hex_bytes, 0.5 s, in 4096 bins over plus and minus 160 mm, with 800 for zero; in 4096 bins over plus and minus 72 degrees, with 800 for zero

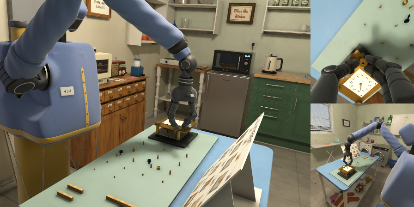R 139 369 1030, -1 100 0, -97 -1 -23, 13, tips 0 -19 177, 15 17 178, -15 16 178. Base. Camera 472, 2 26 96, 100 -8 0

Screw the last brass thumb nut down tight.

816807805800802E10FFF800800800800800800800800800800800800
